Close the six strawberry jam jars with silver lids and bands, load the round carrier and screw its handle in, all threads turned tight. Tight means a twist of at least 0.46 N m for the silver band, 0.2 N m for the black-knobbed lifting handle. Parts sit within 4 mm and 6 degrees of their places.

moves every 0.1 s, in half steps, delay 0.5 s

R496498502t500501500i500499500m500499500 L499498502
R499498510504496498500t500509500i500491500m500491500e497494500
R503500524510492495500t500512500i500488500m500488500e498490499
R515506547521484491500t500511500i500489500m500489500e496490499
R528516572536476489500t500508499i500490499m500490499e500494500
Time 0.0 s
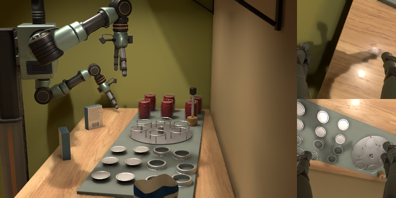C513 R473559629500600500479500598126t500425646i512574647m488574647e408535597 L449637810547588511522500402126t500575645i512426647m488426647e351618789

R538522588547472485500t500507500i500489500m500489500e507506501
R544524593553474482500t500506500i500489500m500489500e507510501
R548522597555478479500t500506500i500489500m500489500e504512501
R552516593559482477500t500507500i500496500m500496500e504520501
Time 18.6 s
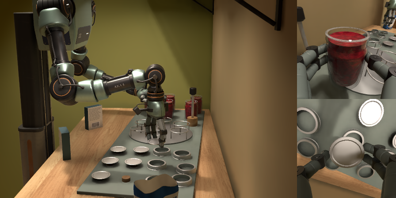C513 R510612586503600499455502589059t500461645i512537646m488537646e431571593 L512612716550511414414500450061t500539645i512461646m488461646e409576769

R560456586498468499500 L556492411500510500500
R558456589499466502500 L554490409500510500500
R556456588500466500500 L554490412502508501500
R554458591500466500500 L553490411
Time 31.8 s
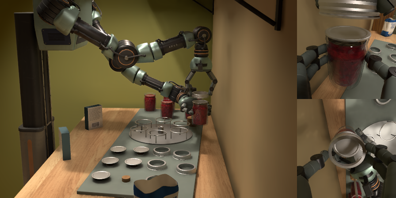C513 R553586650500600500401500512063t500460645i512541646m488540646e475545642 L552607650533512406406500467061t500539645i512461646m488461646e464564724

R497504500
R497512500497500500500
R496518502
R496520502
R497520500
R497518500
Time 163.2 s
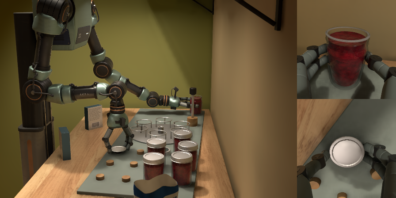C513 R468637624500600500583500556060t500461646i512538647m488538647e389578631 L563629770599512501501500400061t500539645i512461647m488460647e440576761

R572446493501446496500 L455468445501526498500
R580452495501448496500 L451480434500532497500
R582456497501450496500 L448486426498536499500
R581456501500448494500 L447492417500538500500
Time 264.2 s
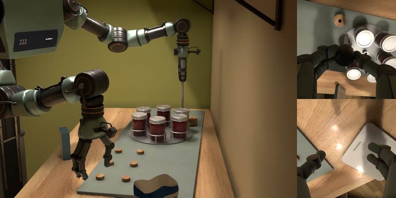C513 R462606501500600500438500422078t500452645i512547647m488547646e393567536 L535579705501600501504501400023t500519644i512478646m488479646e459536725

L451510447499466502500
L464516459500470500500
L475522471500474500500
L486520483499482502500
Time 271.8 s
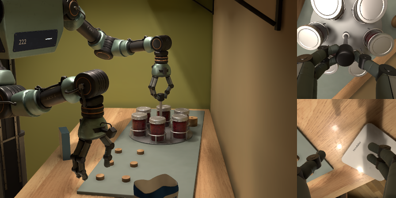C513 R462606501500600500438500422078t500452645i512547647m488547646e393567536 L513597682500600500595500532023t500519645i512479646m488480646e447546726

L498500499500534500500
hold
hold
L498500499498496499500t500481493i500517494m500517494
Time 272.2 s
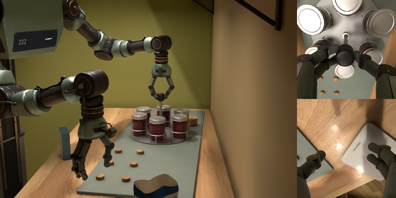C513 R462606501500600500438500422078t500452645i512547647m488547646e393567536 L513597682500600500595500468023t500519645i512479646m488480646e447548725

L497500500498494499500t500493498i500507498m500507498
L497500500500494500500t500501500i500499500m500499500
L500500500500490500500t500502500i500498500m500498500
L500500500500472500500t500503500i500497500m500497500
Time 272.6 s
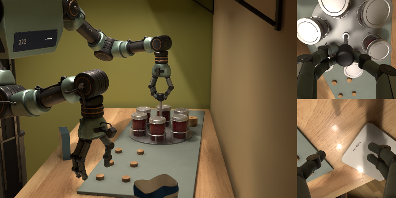C513 R462606501500600500438500422078t500452645i512547647m488547646e393567536 L513597682500600501589500454023t500519645i512479646m488480646e447548724

L499500502500450500500t500504500i500497500m500497500
L496498502500424500500t500508500i500493500m500493500
L496496502501404498500i500492500m500493500
L496496502501394498500t500505500i500496500m500496500
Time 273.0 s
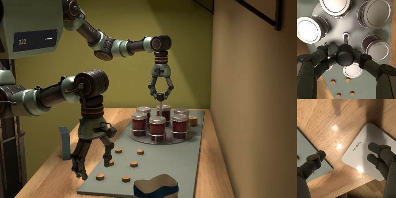C513 R462606501500600500438500422078t500452645i512547647m488547646e393567536 L513597682500600500590500457026t500521645i512478646m488478646e447547725

L496498502500392500500m500499500
L495498503500396500500i500501500
L495498503501392498500
L496498502501394498500
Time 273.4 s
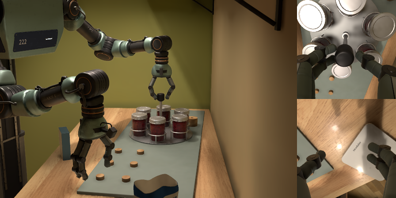C513 R462606501500600500438500422078t500452645i512547647m488547646e393567536 L514597682500600501599500510040t500528645i512471646m488471646e447547725

L494498500500392500500
L494496500500392500500
L494496500500392500500
L494498500500394500500
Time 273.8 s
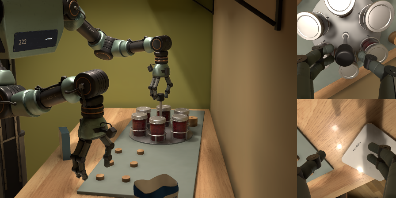C513 R462606501500600500438500422078t500452645i512547647m488547646e393567536 L513597682500600501562499578043t500530645i512470647m488470646e447547726

L493498499501392498500
L494498498501392498500
L494498498500394500500
L496498499500392500500
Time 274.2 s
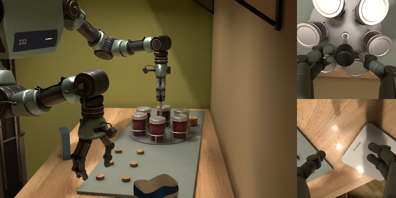C513 R462606501500600500438500422078t500452645i512547647m488547646e393567536 L513597683500600501487499599043t500530645i512470647m488470646e447547726

L496496499500394500500
L495498496501394498500
L495498496501394498500
L497498497500394500500
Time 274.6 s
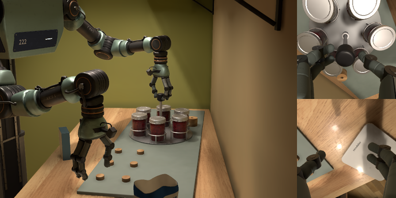C513 R462606501500600500438500422078t500452645i512547647m488547646e393567536 L512597682499600501419499558043t500530645i512470647m488470646e447547726

L498496499500394500500
L500498497501394498500
L500498497501392498500
L498498499500394500500
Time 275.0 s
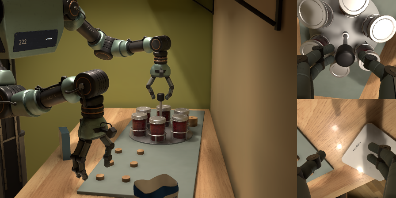C513 R462606501500600500438500422078t500452645i512547647m488547646e393567536 L512597682499600501402499482043t500530645i512470647m488470646e446547726

L498496499501394498500
L500496500501392498500
L500498500501396498500
L500498500500406500500
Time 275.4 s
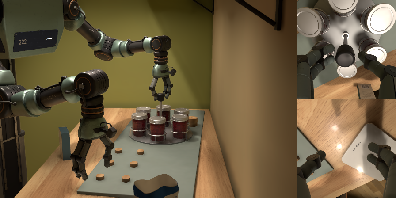C513 R462606501500600500438500422078t500452645i512547647m488547646e393567536 L512597681499600500444500417043t500530645i512470647m488470646e447548725

L497498500500418500500
L499496502501438498500
L499498502501458498500
L497498500500478500500
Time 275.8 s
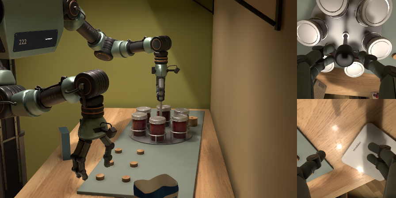C513 R462606501500600500438500422078t500452645i512547647m488547646e393567536 L513597681500600500520500402043t500530645i512470647m488470646e447548724

hold
hold
hold
hold
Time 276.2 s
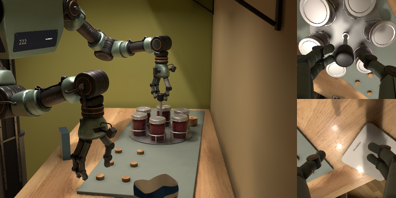C513 R462606501500600500438500422078t500452645i512547647m488547646e393567536 L513597681500600500563500422043t500530645i512470647m488470646e447548724

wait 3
Lt500495500i500505500m500505500
L494494500
Lt500495500i500505500m500505500
Lt500495500i500505500m500505500
Lt500495500i500505500m500505500
L497498500t500495500i500505500m500505500
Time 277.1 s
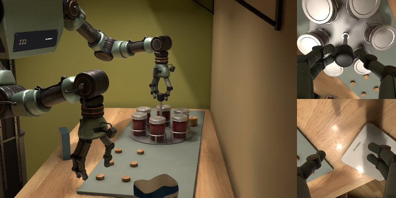C513 R462606501500600500438500422078t500452645i512547647m488547646e393567536 L513597681500600500565500424043t500530645i512470647m488470646e447548724

Lt500495500i500501500m500505500
Lt500495498i500504499m500503499
L497498500498504499500t500486494i500512496m500511496
L497498500498526499500t500477489i500519493m500518493
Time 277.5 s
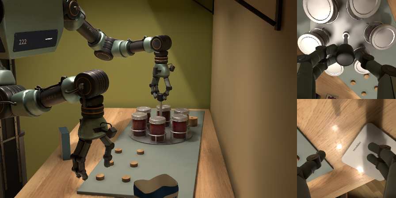C513 R462606501500600500438500422078t500452645i512547647m488547646e393567536 L513597681500600500565500424029t500523645i512477647m488477646e447547725

L497498500500550500500t500475488i500521492m500520492
L496500499500566500500m500520493
L496500499498572499500
L497500500498576499500
L497500500500576500500
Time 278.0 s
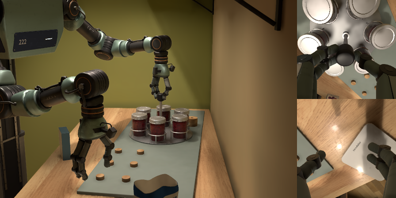C513 R462606501500600500438500422078t500452645i512547647m488547646e393567536 L513597681500600500563500422024t500520645i512478646m488479646e447547725

L497500500500578500500
L497500500498578499500
L497500500498576499500
L497502500500576500500
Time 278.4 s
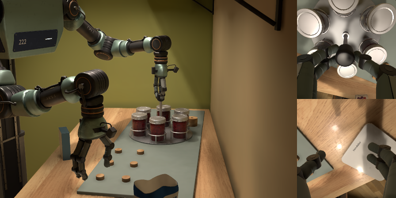C513 R462606501500600500438500422078t500452645i512547647m488547646e393567536 L513597681500600500511500401023t500519645i512479646m488479646e447547725

L499500502499576502500
L499500502499576502500
L499500502498578499500
L497500500498578499500
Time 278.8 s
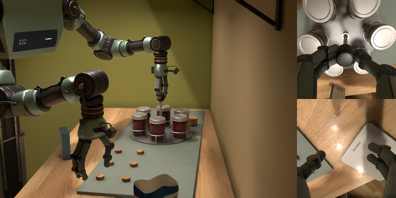C513 R462606501500600500438500422078t500452645i512547647m488547646e393567536 L512597681500600500455500411023t500519645i512479646m488479646e446547726

L500500500499576502500
L500500500499578502500
L498500499500578500500
L498500499500576500500
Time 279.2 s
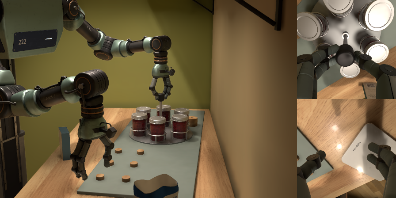C513 R462606501500600500438500422078t500452645i512547647m488547646e393567536 L512597682499600500413499450023t500520645i512479646m488480646e447547726

L498500499499576502500
L498500499497576500500
L498500499498578499500
L498500499500576500500
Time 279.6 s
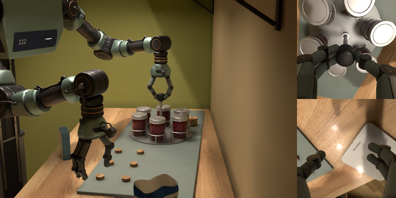C513 R462606501500600500438500422078t500452645i512547647m488547646e393567536 L512597682499600500400499506023t500520645i512480646m488480646e447547725

L498500499500576500500
L498500499500576500500
L498500499500578500500
L498498499499576502500
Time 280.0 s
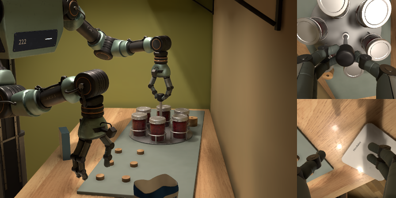C513 R462606501500600500438500422078t500452645i512547647m488547646e393567536 L512597682499600500420499559023t500520645i512480646m488480646e447547726

L498498499499572502500
L498500499500568500500
L497500497500562500500
L497500497500556500500
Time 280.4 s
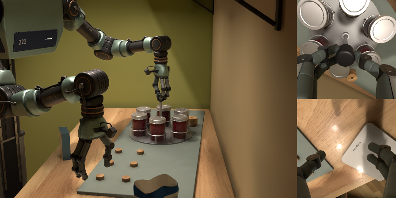C513 R462606501500600500438500422078t500452645i512547647m488547646e393567536 L513597682499600501465499594023t500520645i512480646m488480646e447547725

L497498497500552500500
L497498497500550500500
L497500497500550500500
L497500497500550500500
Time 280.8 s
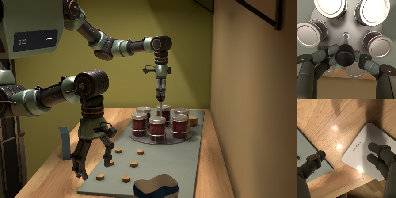C513 R462606501500600500438500422078t500452645i512547647m488547646e393567536 L513597682499600501515500599023t500520645i512480646m488480646e447547725

L497498497500552500500
L497498497500552500500
L497500497500550500500
L497500497500550500500
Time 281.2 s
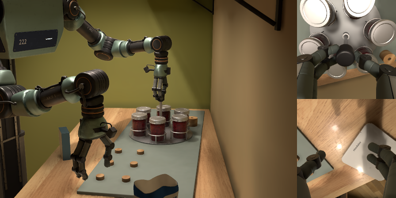C513 R462606501500600500438500422078t500452645i512547647m488547646e393567536 L513597682499600501551500586023t500520645i512480646m488480646e447547725

L497498497500550500500
L497498497500550500500
L497498497498552499500
L496500499498550499500
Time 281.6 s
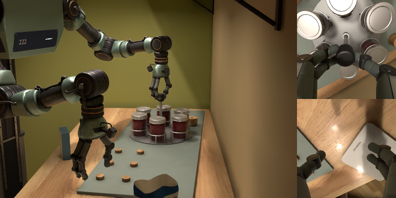C513 R462606501500600500438500422078t500452645i512547647m488547646e393567536 L513597682500600501580500560023t500520645i512479646m488480646e447548725

L496498499500550500500
L496498499500550500500
L497500497500552500500
L496500499500550500500
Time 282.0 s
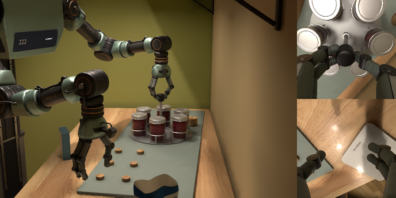C513 R462606501500600500438500422078t500452645i512547647m488547646e393567536 L513597682500600501597500526023t500520645i512479646m488480646e447548725

L496498499500550500500
L496498499500550500500
L497500500500536500500
hold
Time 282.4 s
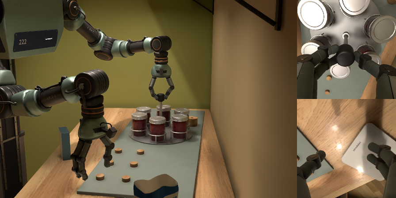C513 R462606501500600500438500422078t500452645i512547647m488547646e393567536 L513597682500600500599500488023t500520645i512479646m488480646e447548725

hold
L497498500501500498500
hold
Lt500478490i500518494m500518493
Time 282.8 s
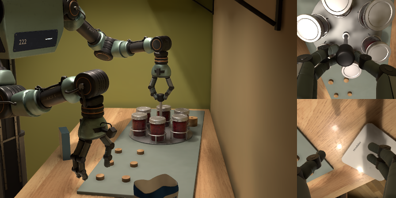C513 R462606501500600500438500422078t500452645i512547647m488547646e393567536 L513597682500600500590500456023t500520645i512479646m488480646e447548725

L497498500500498500500t500490497i500508498m500508498
L497500500500496500500t500501500i500499500m500499500
L497500500498494499500t500502500i500498500m500498500
L497500500498494499500t500503500i500497500m500497500
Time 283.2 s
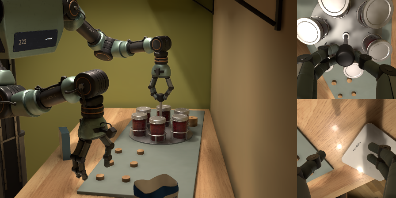C513 R462606501500600500438500422078t500452645i512547647m488547646e393567536 L513597682500600501589500455023t500520645i512479646m488480646e447548725

L497500500500480500500t500503500i500497500m500497500
L497498500500458500500t500507500i500493500m500493500
L497496500500432500500t500507500i500495500
L496496502500410500500i500496500
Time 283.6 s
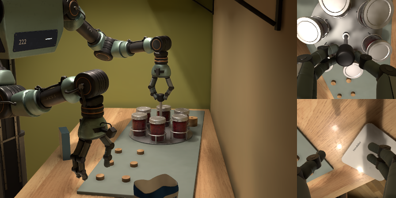C513 R462606501500600500438500422078t500452645i512547647m488547646e393567536 L513597682500600500590500457027t500522645i512478646m488478646e447547725

L496498502500396500500
L496498502501392498500
L497498500501394498500
L497498500500394500500
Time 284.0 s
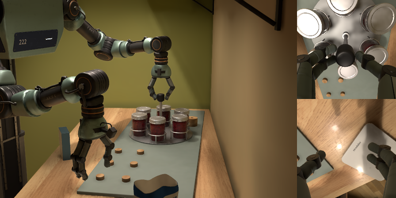C513 R462606501500600500438500422078t500452645i512547647m488547646e393567536 L513597682500600500597500478036t500527645i512473646m488473646e447548725

L496498502500392500500
L496496502500394500500
L494496500500392500500
L496498499500392500500
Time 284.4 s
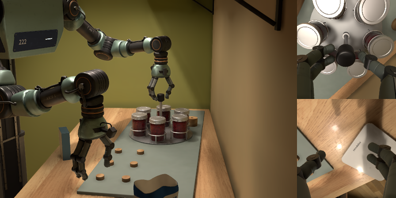C513 R462606501500600500438500422078t500452645i512547647m488547646e393567536 L513597682501600501580499560042t500530645i512471646m488470646e446547725

L496498499500392500500
L496498499501390498500
L494498500501390498500
L496498499498394499500
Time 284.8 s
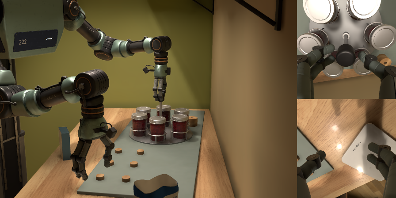C513 R462606501500600500438500422078t500452645i512547647m488547646e393567536 L513597682500600501512499599042t500530645i512471646m488470646e447547725

L496496499498392499500
L496498499500394500500
L496498499500392500500
L498498499500392500500
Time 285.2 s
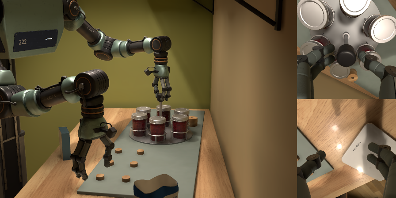C513 R462606501500600500438500422078t500452645i512547647m488547646e393567536 L512598682500600501437499577043t500530645i512471646m488470646e446547725

L498498499500392500500
L497498497500392500500
L496496499501400498500
L497496500501412498500
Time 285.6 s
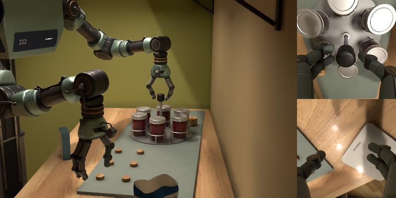C513 R462606501500600500438500422078t500452645i512547647m488547646e393567536 L512598682500600500400500507043t500530645i512471646m488470646e446547726

L497498500500434500500
L497498500500454500500
L497498500500472500500
hold
